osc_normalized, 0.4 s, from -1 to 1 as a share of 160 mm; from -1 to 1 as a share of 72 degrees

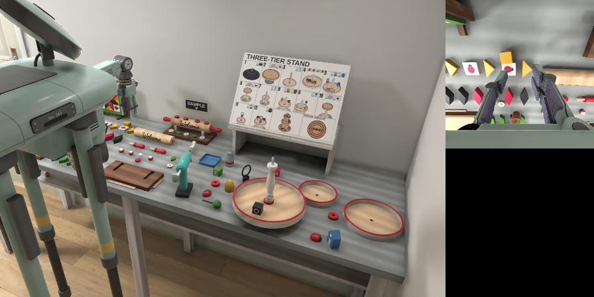R 781 284 100, -1 0 -100, 3 -100 0, 47. Base. Camera -504 -819 816, 79 36 -49, 42 -91 1

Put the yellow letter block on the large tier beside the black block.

[0.127, 0.195, -0.144, -0.003, 0.003, 0.075, 0.22, 0.000, 0.000, 0.000]
